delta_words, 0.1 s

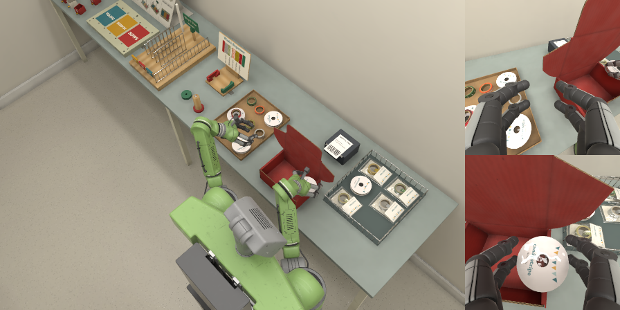R 179 1653 853, 45 74 50, 76 -1 -65, 75, tips 18 -46 146, 18 46 147, -18 48 146, -18 -49 147. L -57 1583 1073, 78 57 23, 29 0 -96, 42, tips 18 29 147, 18 -29 146, -18 -29 146, -18 29 146. Base. Camera 1789, -8 85 52, 100 9 0

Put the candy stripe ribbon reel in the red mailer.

R left 33 up 4 away 40 tipnear 4 ccw 1 tipleft 4 open 1t500499501i500500500m500475497r500525498 L right 0 tipaway 0t500500500i500500500m500500500r500500500 B500500500
